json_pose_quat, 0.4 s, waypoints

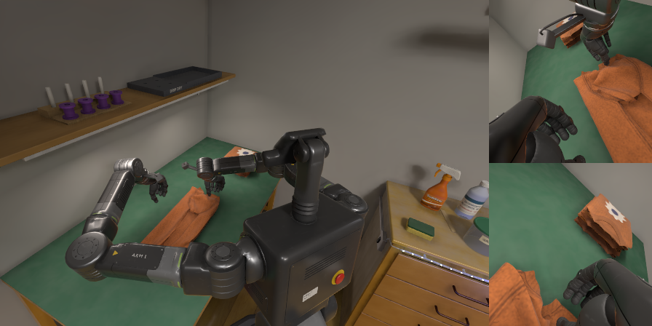R 596 14 32, -1 2 -100, 66 -75 -2, 25, tips 14 27 124, 21 66 125, 4 67 125, -12 66 122, -28 68 109. L 568 258 103, -4 -3 -100, -66 75 0, 29, tips 15 -25 124, 21 -69 125, 4 -69 125, -12 -69 122, -28 -71 109. Base. Camera -257 405 776, 71 -47 -52, -51 -86 8
{"right": {"position": [0.596, 0.014, 0.032], "rotation": [0.011, -0.935, -0.355, 0.004], "gripper": 0.025, "thumb": [0.014, 0.027, 0.124], "index": [0.021, 0.066, 0.125], "middle": [0.004, 0.067, 0.125], "ring": [-0.012, 0.066, 0.122], "little": [-0.028, 0.068, 0.109]}, "left": {"position": [0.568, 0.258, 0.103], "rotation": [0.024, 0.352, -0.936, 0.008], "gripper": 0.029, "thumb": [0.015, -0.025, 0.124], "index": [0.021, -0.069, 0.125], "middle": [0.004, -0.069, 0.125], "ring": [-0.012, -0.069, 0.122], "little": [-0.028, -0.071, 0.109]}, "base": [0.000, 0.000, 0.000]}

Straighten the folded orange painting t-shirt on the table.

{"right": {"position": [0.596, 0.012, 0.016], "rotation": [-0.001, -0.935, -0.355, -0.001], "gripper": 0.024, "thumb": [0.015, 0.027, 0.124], "ring": [-0.012, 0.067, 0.122]}, "left": {"position": [0.569, 0.258, 0.104], "gripper": 0.028}}
